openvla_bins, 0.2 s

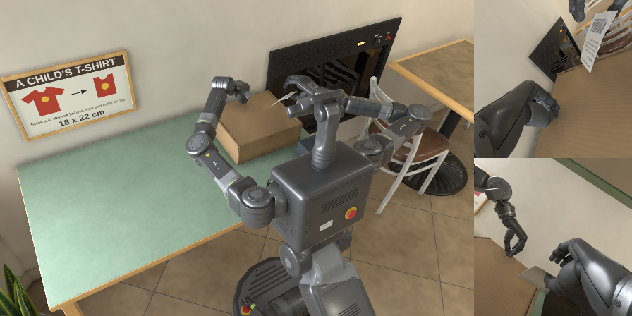R 222 -280 1608, -57 10 82, -46 -86 -21, 34, tips 15 25 123, 21 73 125, 4 76 124, -13 73 122, -27 75 109. L 28 -250 1688, 8 54 84, -51 74 -43, 0, tips 14 -43 124, 22 -52 126, 4 -50 125, -13 -51 122, -27 -53 109. Base. Camera 1157, 4 -70 -71

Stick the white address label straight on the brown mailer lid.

121 130 126 133 129 135 85 128 128 129 128 128 128 128 128 128 128 128 128 128 128 128 127 124 122 128 128 128 0 128 128 128 128 128 128 128 128 128 128 128 128 128 128 128 128 128 128
